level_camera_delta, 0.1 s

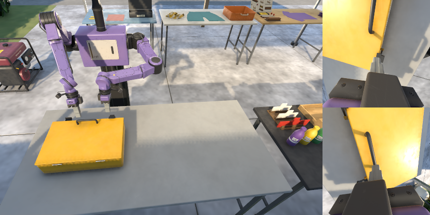R -488 815 749, 9 94 -33, 10 -34 -94, 0. L -319 816 800, -2 98 -22, -10 22 97, 0. Base. Camera 999, 2 70 71, 100 -3 0

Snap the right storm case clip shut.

R465501519491500501501 L490493479501500503501 B500500500
